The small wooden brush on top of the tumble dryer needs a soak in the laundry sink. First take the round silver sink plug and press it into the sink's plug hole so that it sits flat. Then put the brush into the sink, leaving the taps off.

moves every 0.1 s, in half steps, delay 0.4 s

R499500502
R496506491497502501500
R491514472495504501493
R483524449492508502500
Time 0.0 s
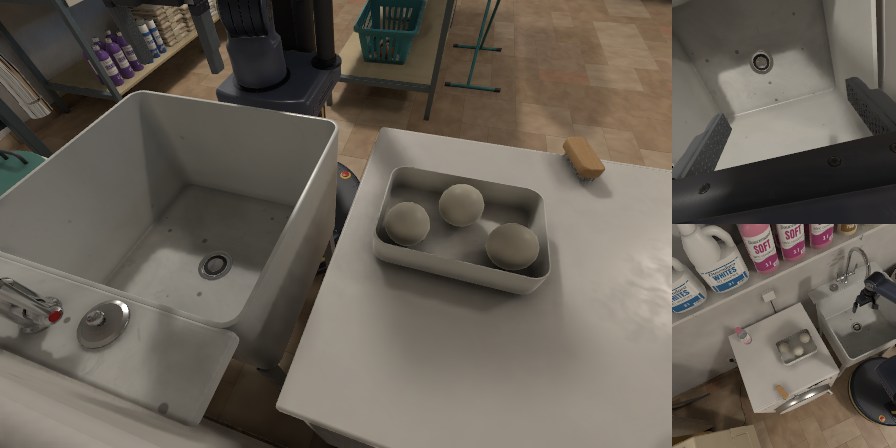C553 R446556366500600501595500470110e445484449

R477534431488512505489
R473540419484516507500
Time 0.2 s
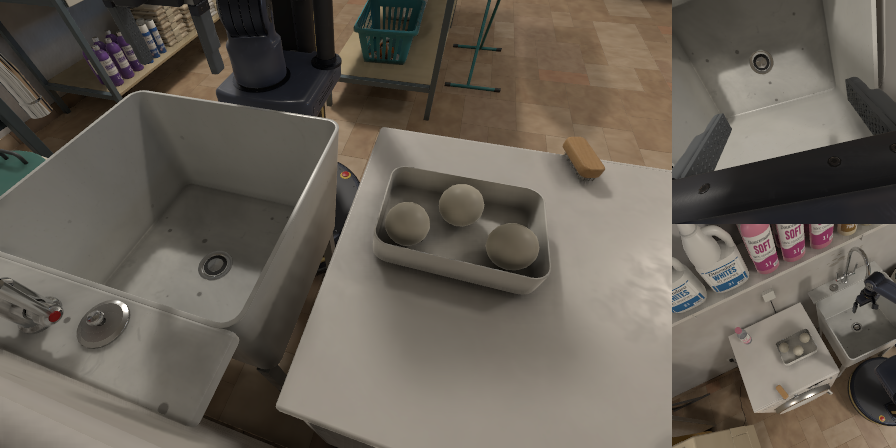C553 R446556366500600500595500470110e445484449

R471544414481518510487
R469544410478520510500
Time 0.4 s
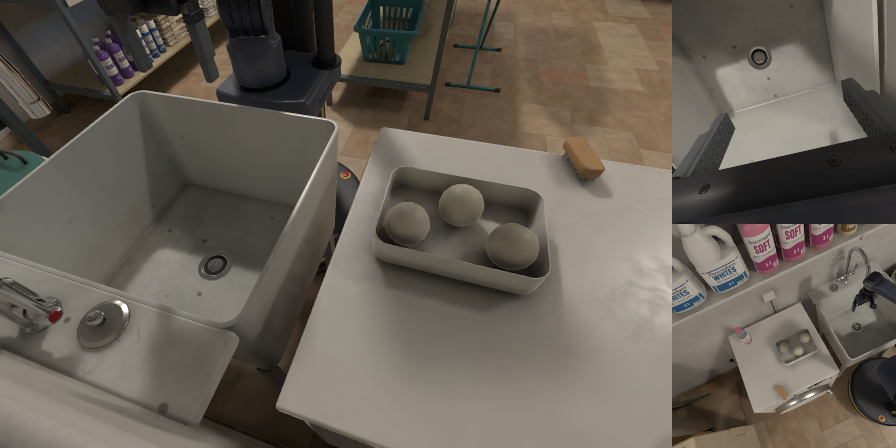C553 R445558362500600498595500468103e445485447

R469544410478522510487
R469544410478522510500
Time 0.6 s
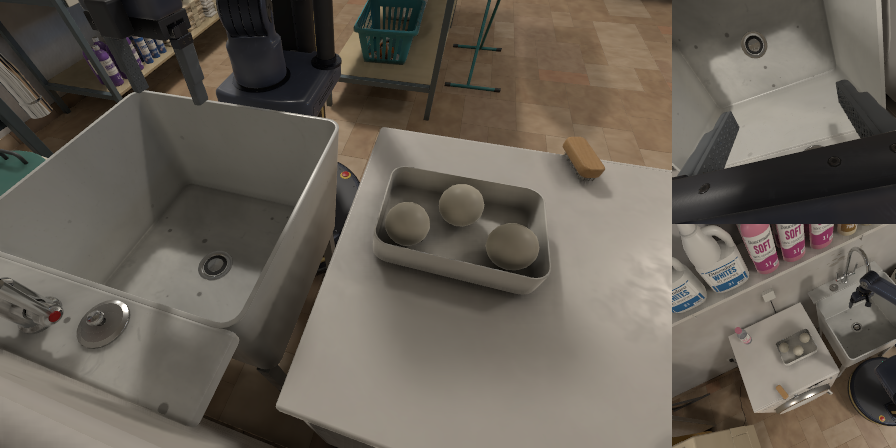C553 R443562354497600494593500463092e445487442

R471542411479522513487
R469542410479522513500
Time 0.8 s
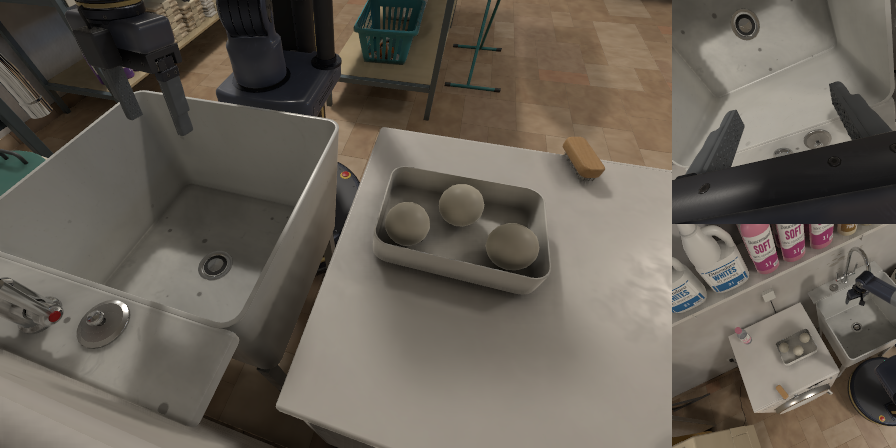C553 R439567344493599487590501456081e445489435

R469544410479520513487
R469542415480518514500
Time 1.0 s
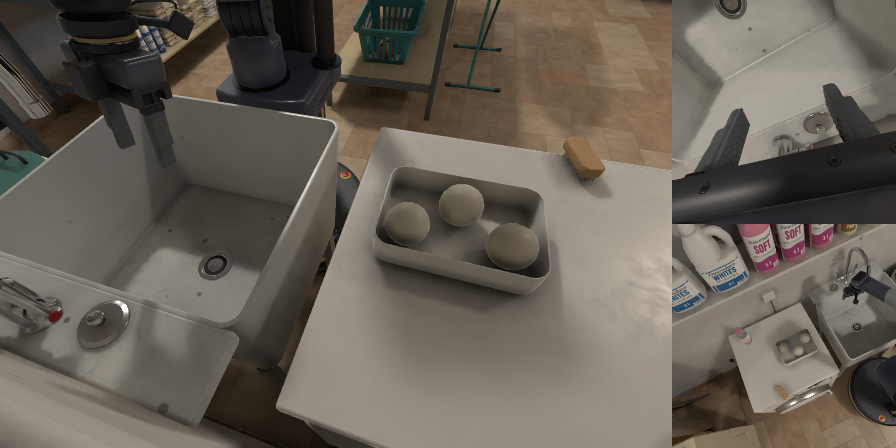C553 R436572334488597480586500449070e444492429

R471540418483518513496
R475536428486516513500
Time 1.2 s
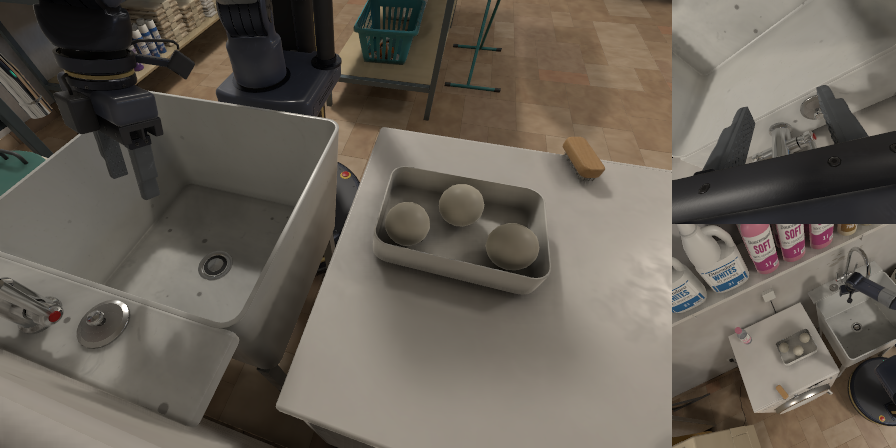C553 R433577324481595475581500442059e444496422

R479530441489512512500
R483522453491510508500
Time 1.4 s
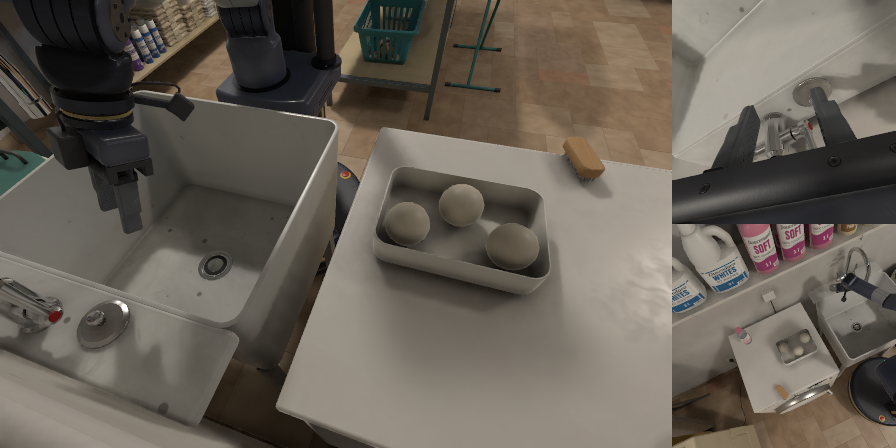C553 R429582315475592470577500436048e444502415

R486518464493506505500
R491510479496502502500
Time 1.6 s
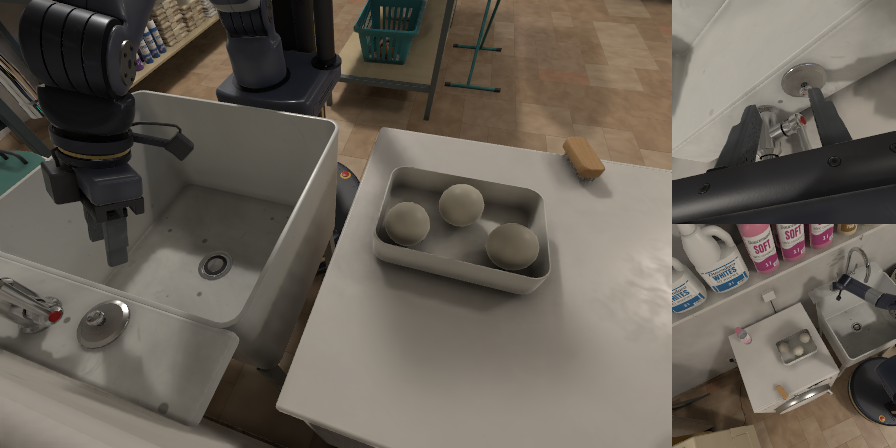C553 R426587306468589467572500431046e445508407

hold
hold
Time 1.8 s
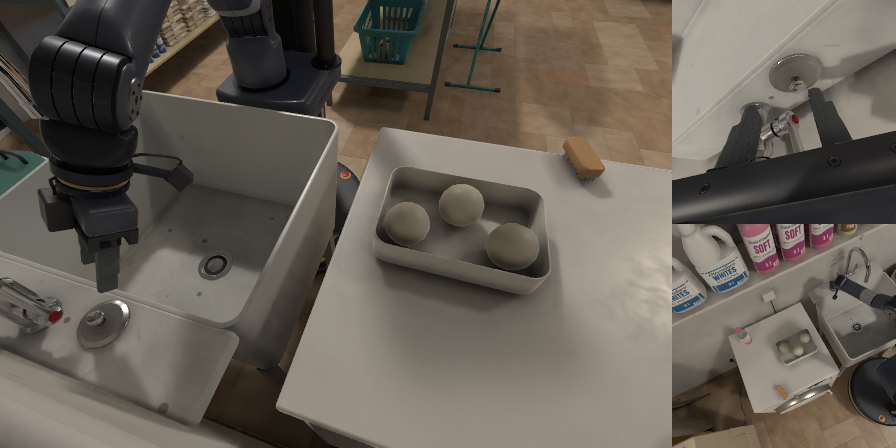C553 R424590299463586465569500428046e445514402

hold
hold
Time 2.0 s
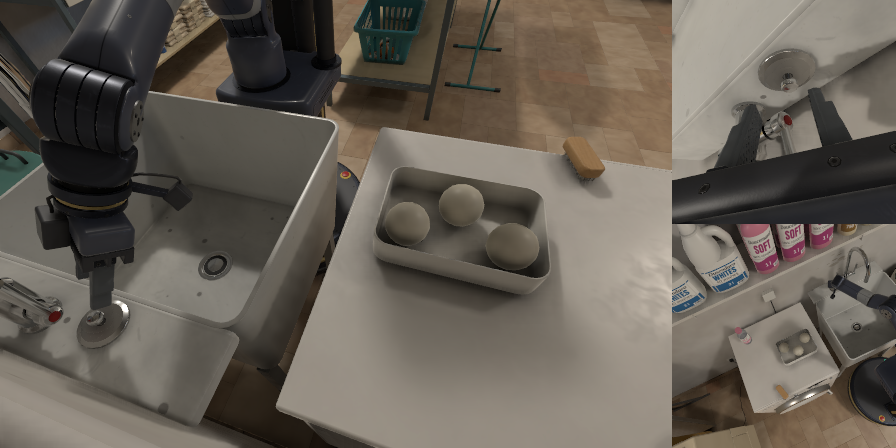C553 R423592296461585464568500427046e445518399

hold
R498496503
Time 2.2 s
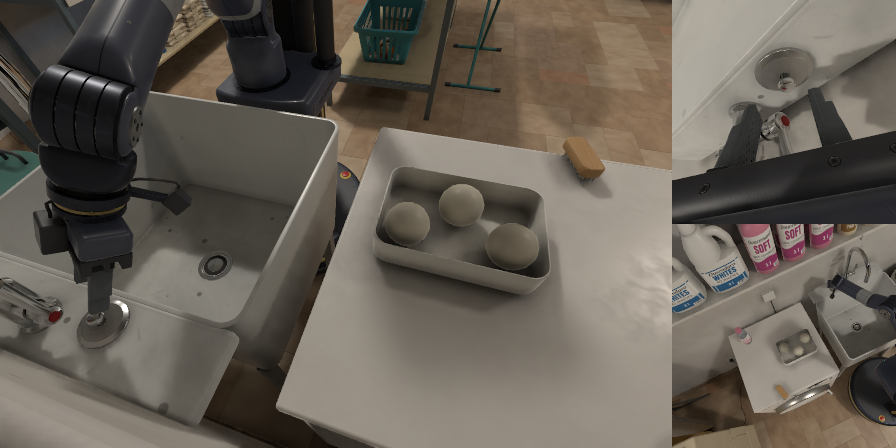C553 R423592295461585464568500426046e445519398

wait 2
R497502501500502500495
R492514493
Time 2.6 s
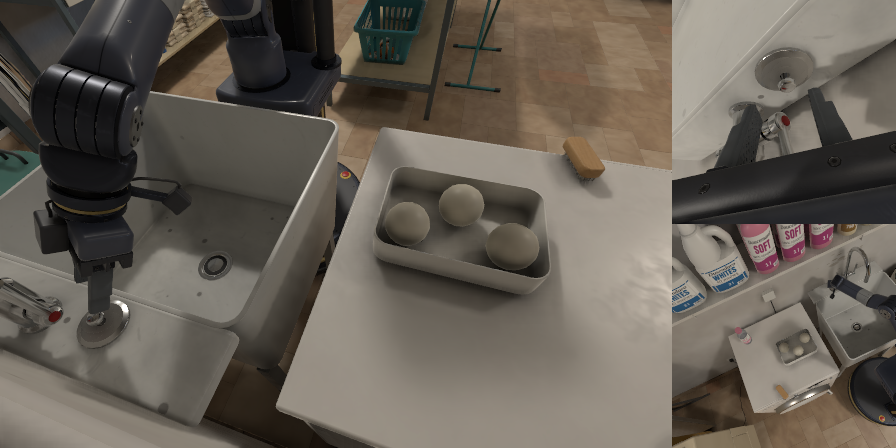C553 R423592295461585464568500426046e445519398

R487528486499500502490
R483536481
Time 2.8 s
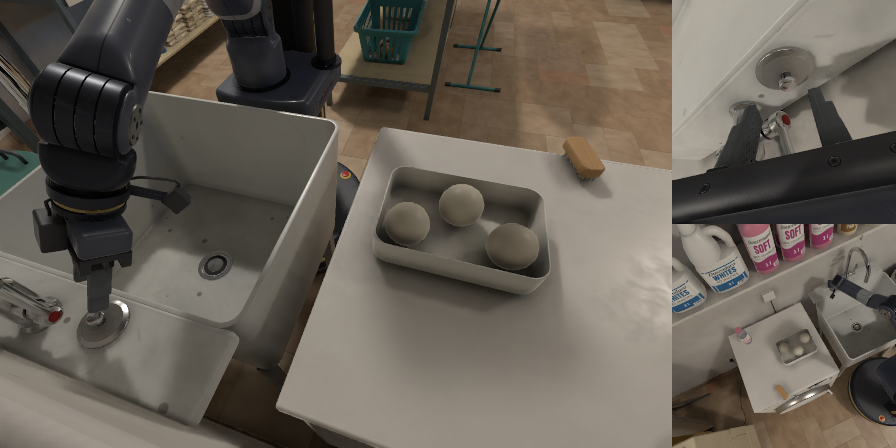C553 R423592296461585464568500426046e445519398

R482534483
R485528487
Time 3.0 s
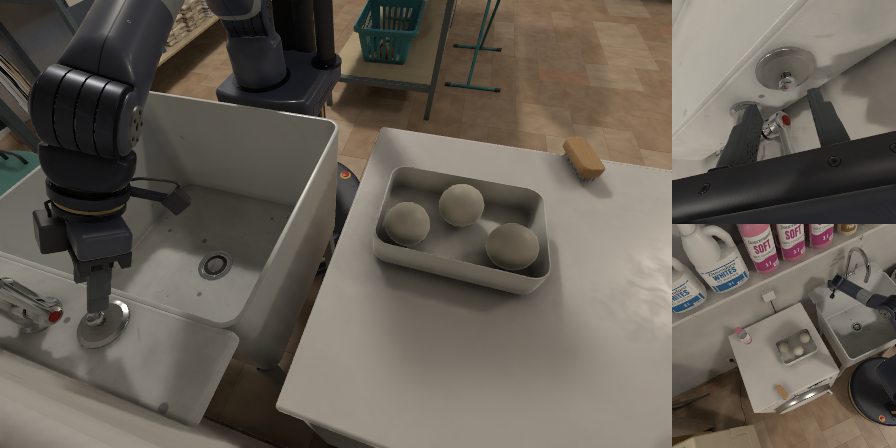C553 R423592295461585465567500426041e445519398

R489520491
hold
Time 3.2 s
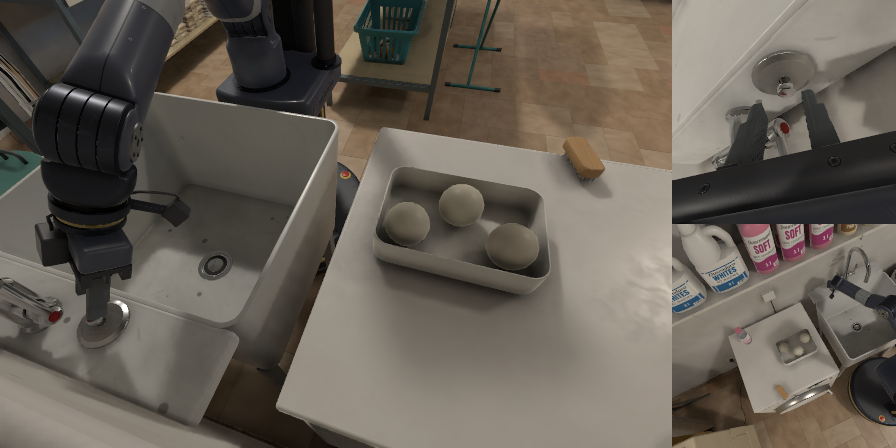C553 R421596293460585464567500426035e445522396

R497500501
hold
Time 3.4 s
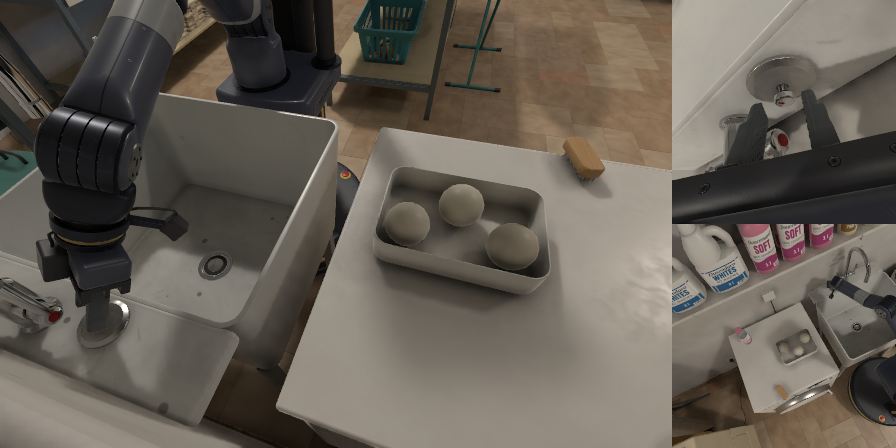C553 R419600291460585464567500426035e444526393

hold
R499498502500500500465
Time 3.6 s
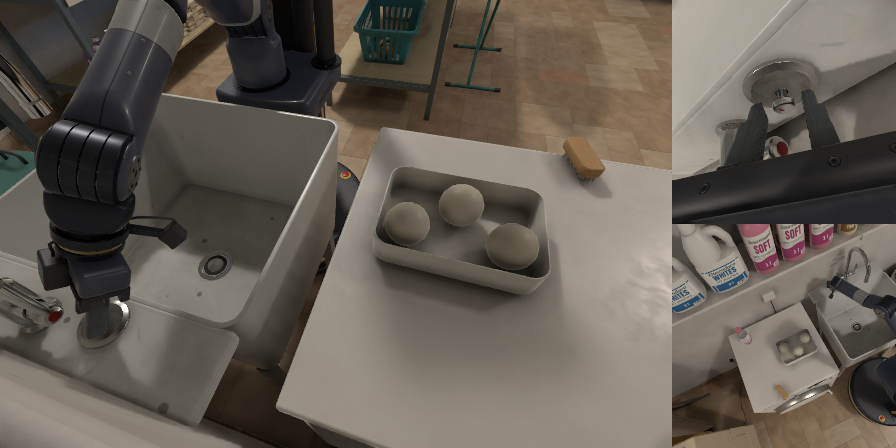C553 R418602290460585464567500426035e443528392

hold
hold
hold
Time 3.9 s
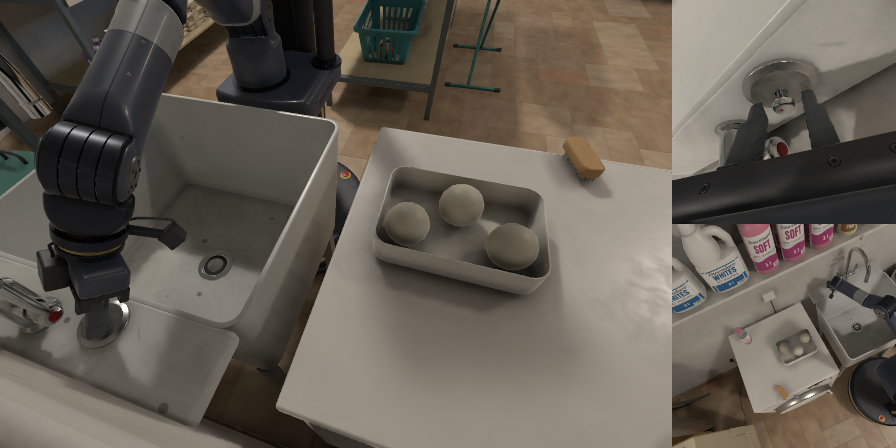C553 R418602290460585464567500426035e443528392

hold
hold
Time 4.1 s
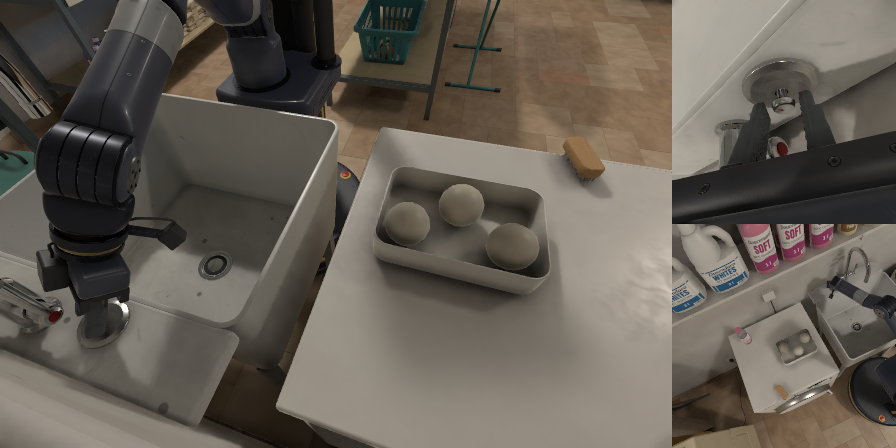C553 R418602290460585464567500426026e443528392

hold
hold
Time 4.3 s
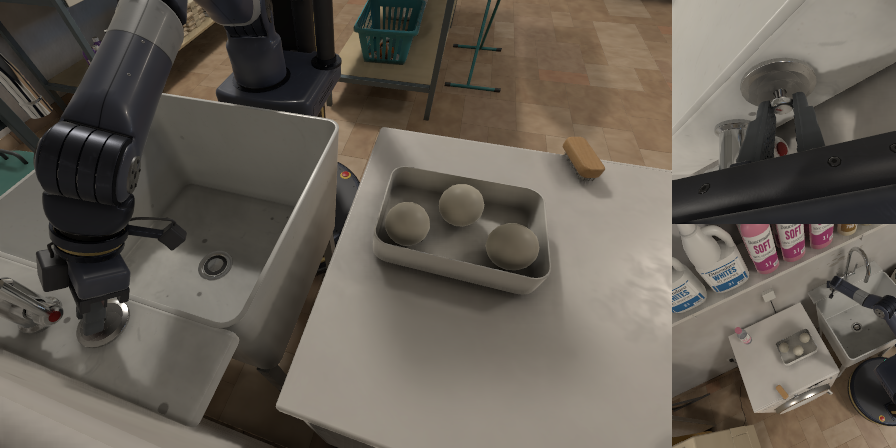C553 R418602290460585464567500426019e443528392

R505486519
R512472539
R520458558498504499500
R524456570501506498500
R524462579501508498500
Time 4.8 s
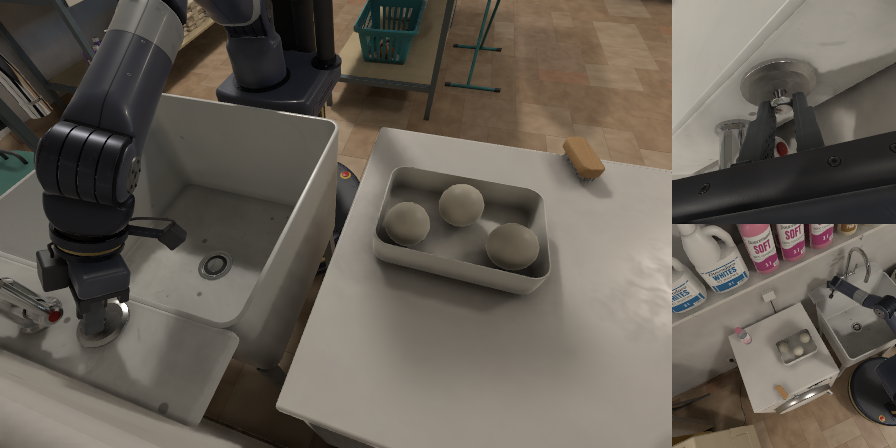C553 R418602290460585464567500426019e443528392

R520480581500508500500
R514512580500508500500
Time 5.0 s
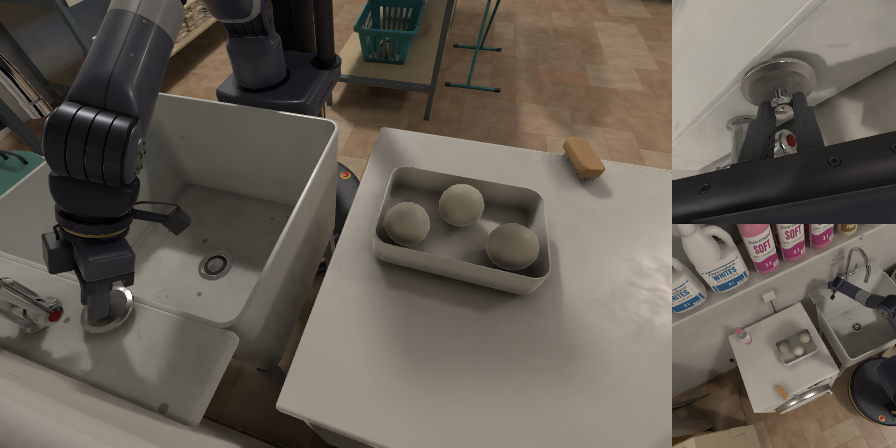C553 R420598295460584464567500426019e444523395

R505540579503508499500
R496562574503510499500
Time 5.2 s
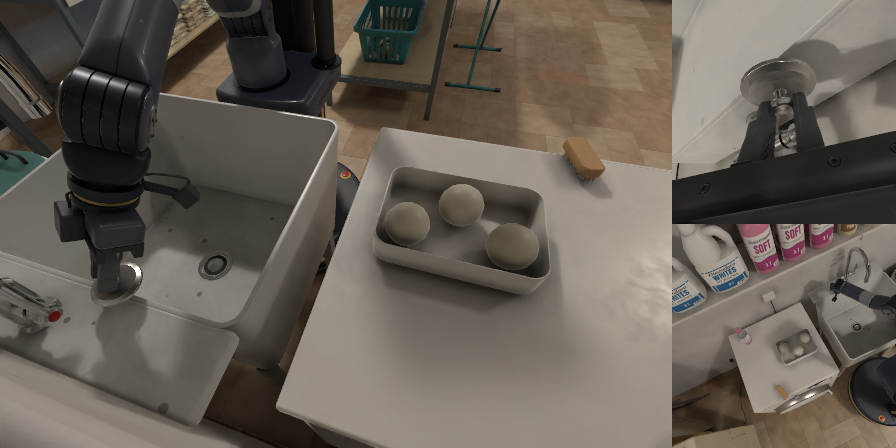C553 R423594303460585465565500424019e445515401

R492574569500510500500
R491582564500510500500
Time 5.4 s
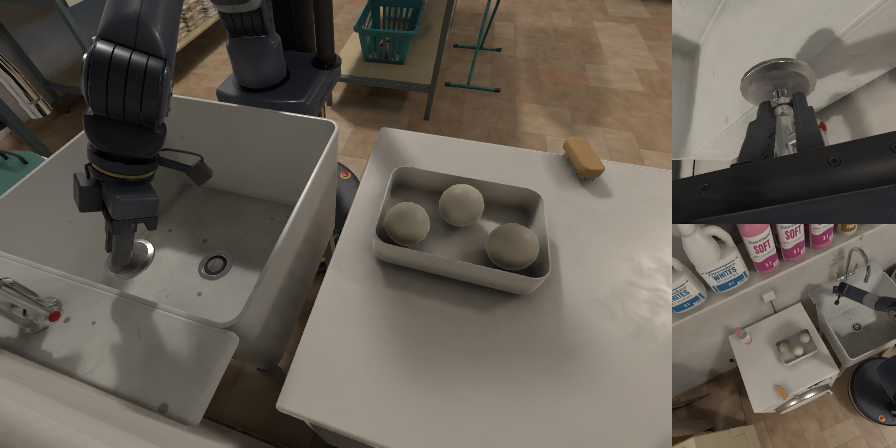C553 R425593312459584466563499422019e446509407

R488584560501512498500
R486586556501512498500
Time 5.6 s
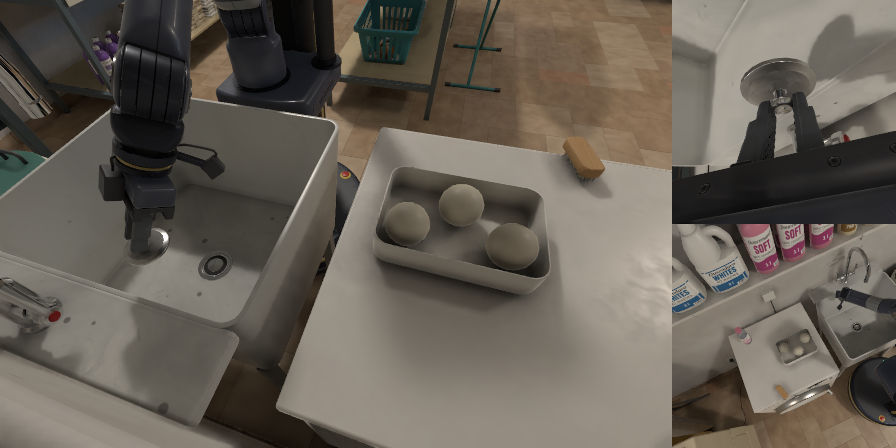C553 R425599320458585468560500420019e447505410

R485590554500510500500
R486590552500510500500
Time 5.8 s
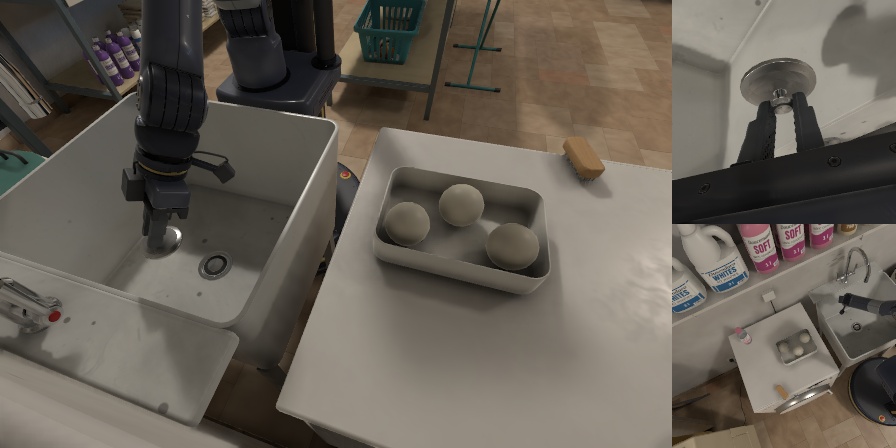C553 R424607327456585469557500418019e447505411

R486590548500510500500
R486592545500510500500
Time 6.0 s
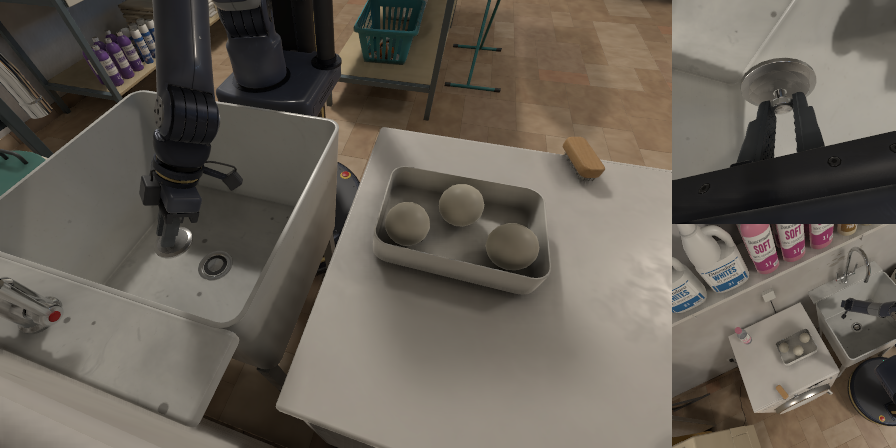C553 R423617333455585472553500415019e447506409

R487594543500510500500
R489592540499510497500
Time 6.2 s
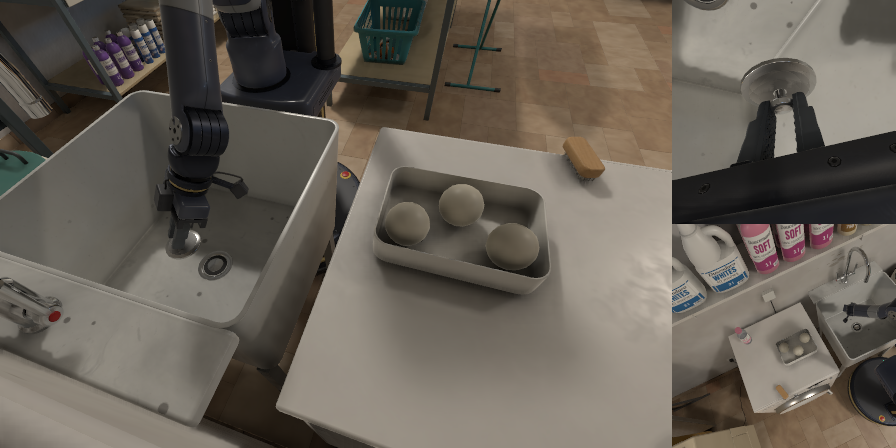C553 R421627339454585474550500413019e447509406

R489588535499508497500
R491578527500508500500
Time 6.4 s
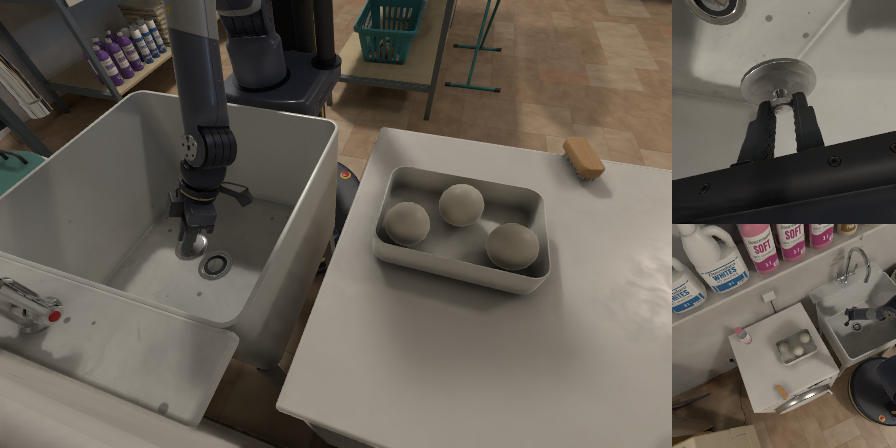C553 R420637344453585475547500412019e446513402

R493564519500506500500
R496550514500504500500
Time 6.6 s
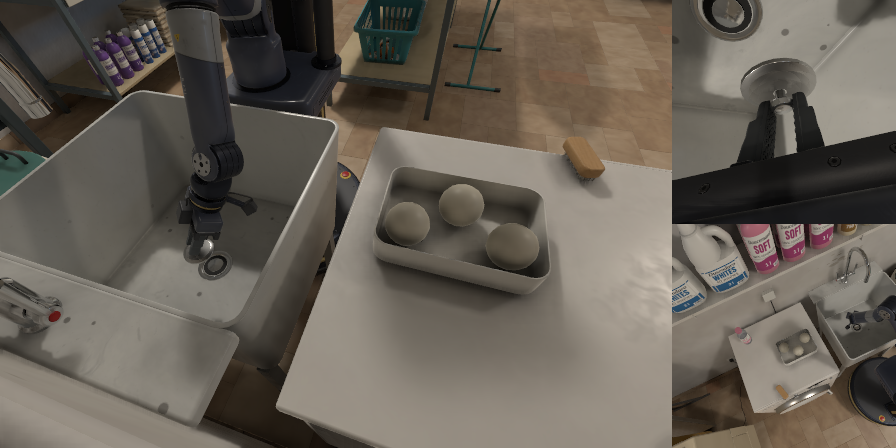C553 R418647348452585477543500410019e446519397

R497536510
R497518505
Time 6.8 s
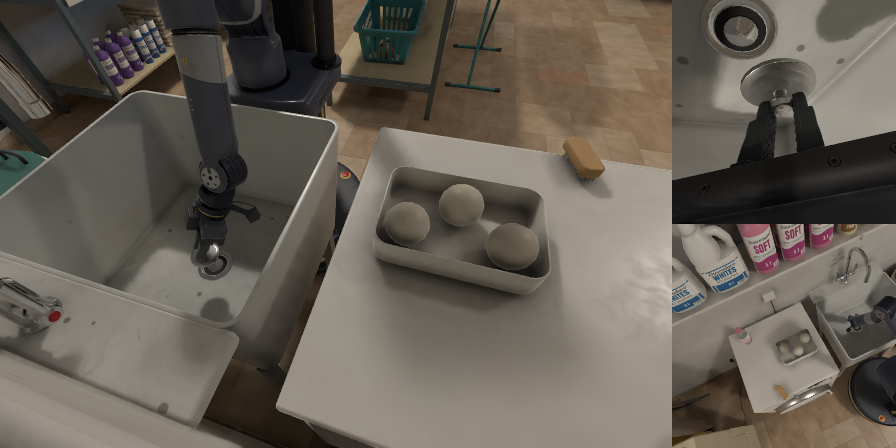C553 R417657351452585479541500409019e445526393

hold
hold
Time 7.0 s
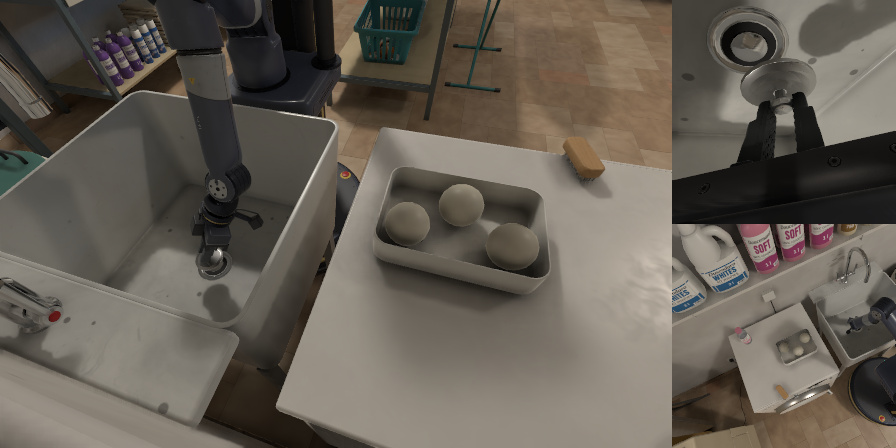C553 R417664353451585480539500408019e445532390

hold
R493516512
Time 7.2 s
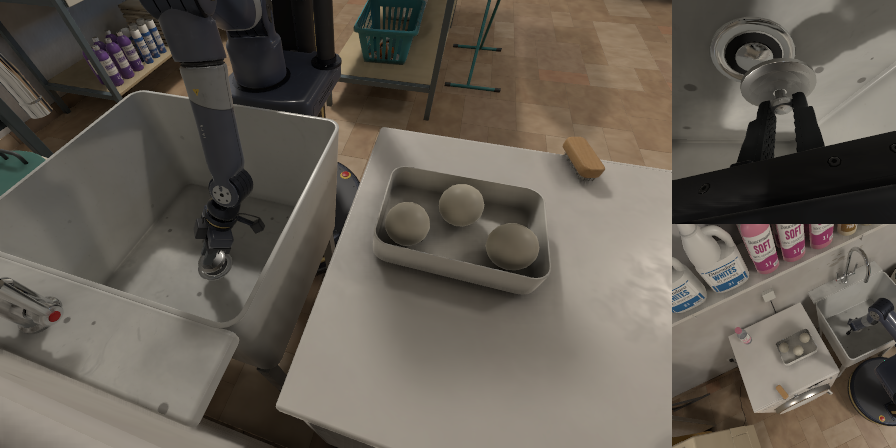C553 R416667354451585480538500408019e445536388

R487532522
R485540521
R488538516
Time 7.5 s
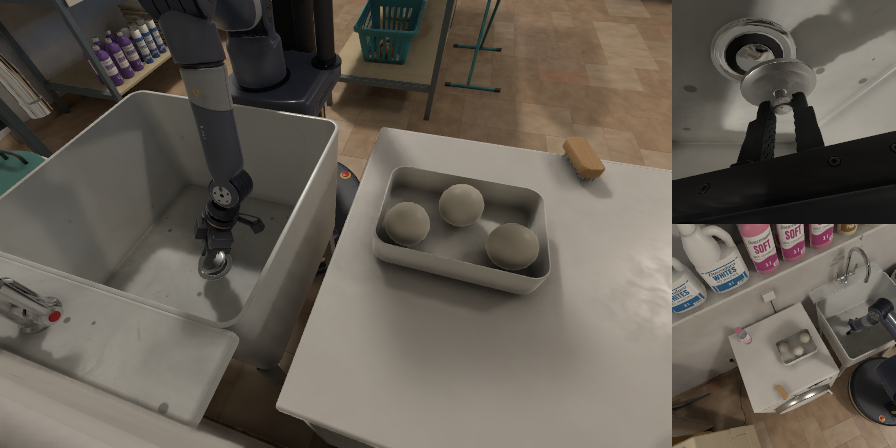C553 R416667354451585480538500408019e445536388

R493534512
R496526507
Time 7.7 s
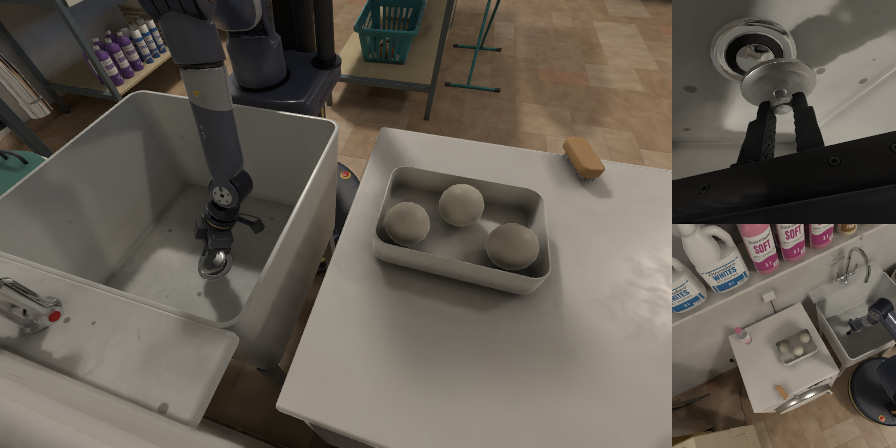C553 R416669354451585480538500408019e444537387

R498516503
R499508502
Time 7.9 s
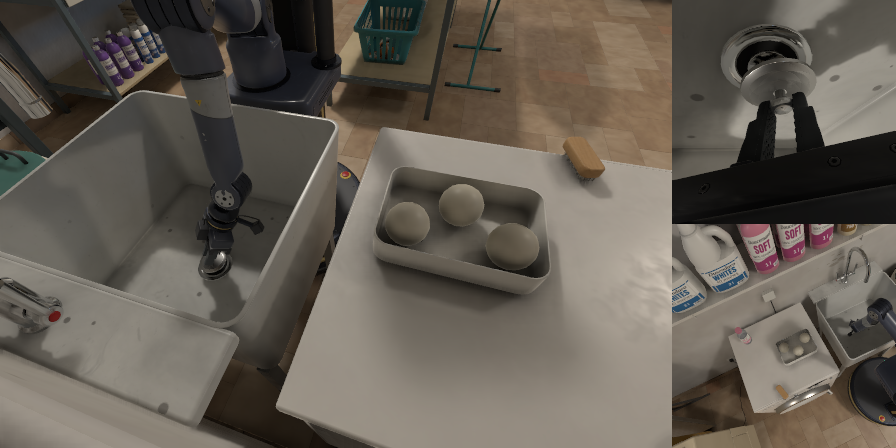C553 R414673357451585480538500408019e443541386

R500508500
R499510502
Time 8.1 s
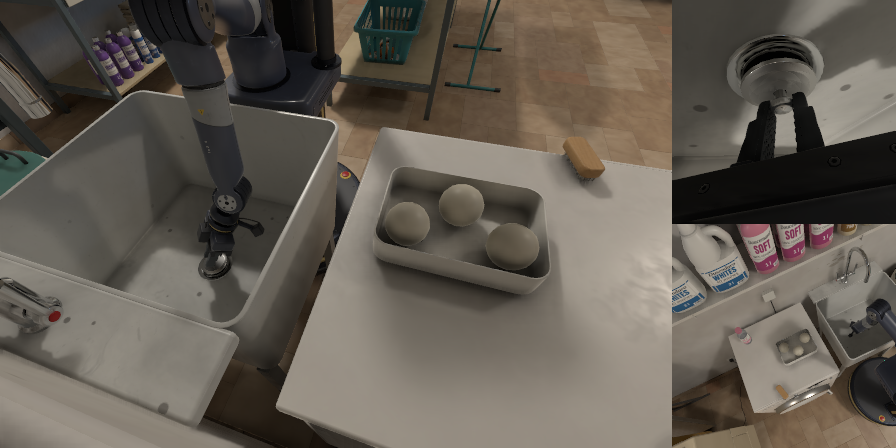C553 R413677358451585480538500408019e442545385

hold
hold
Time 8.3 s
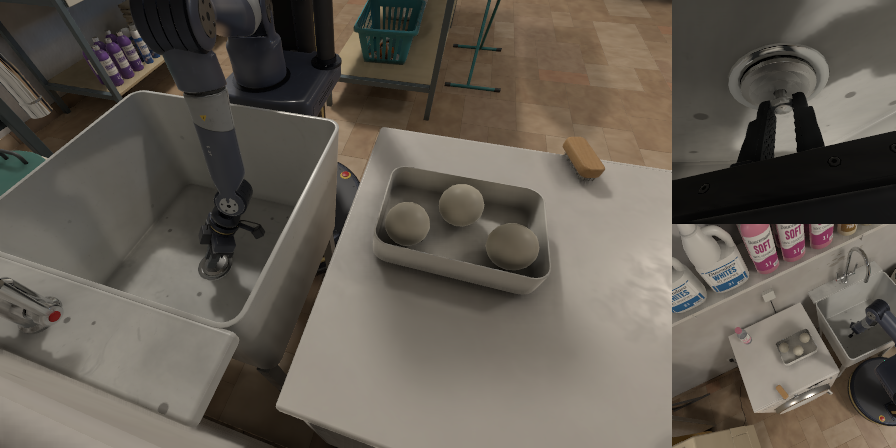C553 R413679358451585480538500408019e442547384

hold
hold
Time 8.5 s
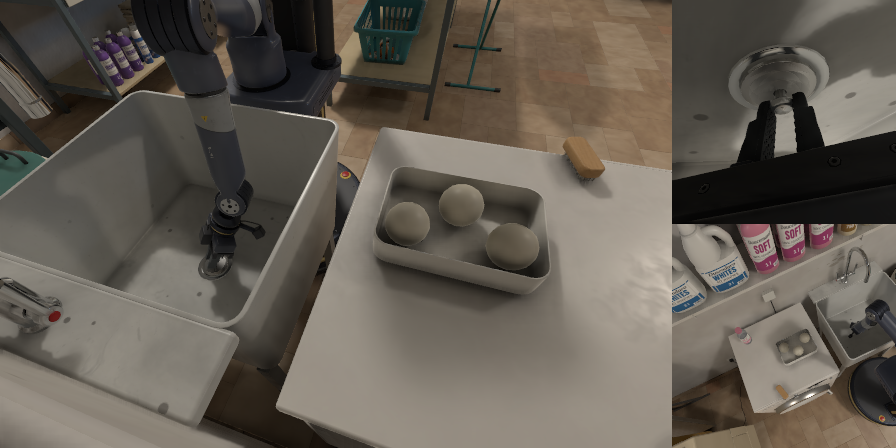C553 R413679358450584480538500408019e442547384

hold
R499504502
R499500502501500498523
R499498502
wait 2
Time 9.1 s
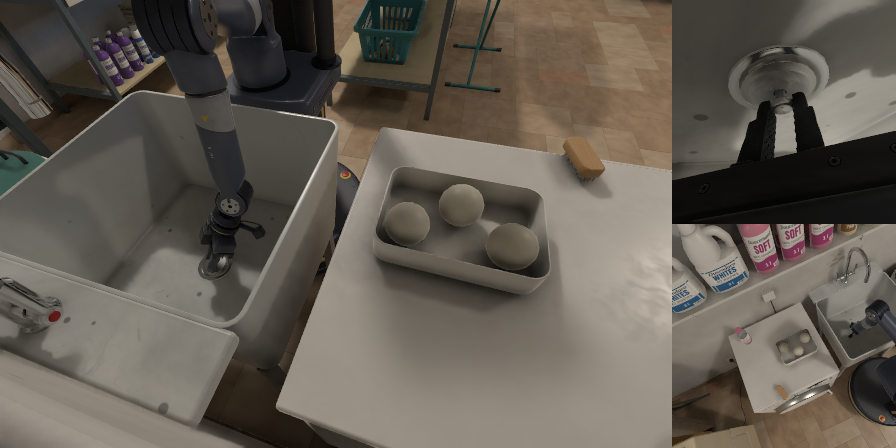C553 R413679358450584479538500408019e442547384

hold
hold
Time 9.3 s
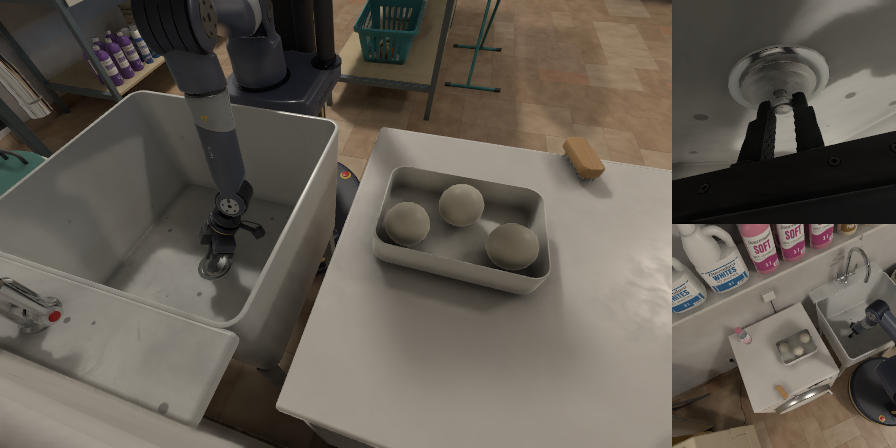C553 R413679358451585480538500408020e442547384

R502496501
R505476503
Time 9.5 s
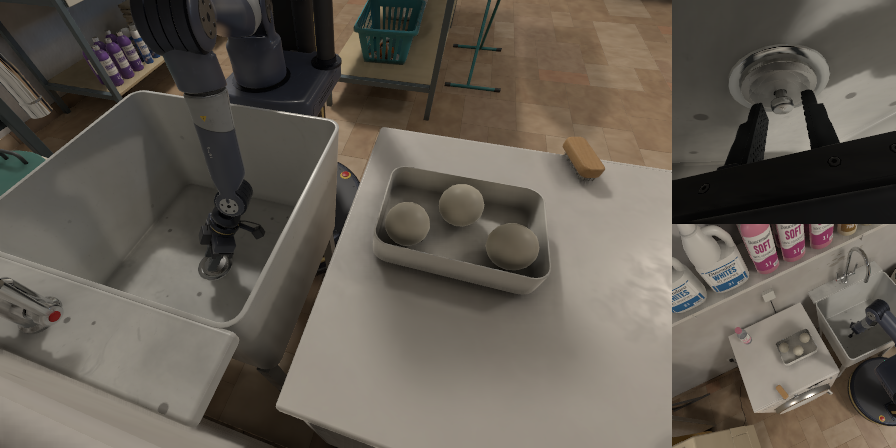C553 R413679358451585480538500408038e442547384

R509450505
R517426507500502496500
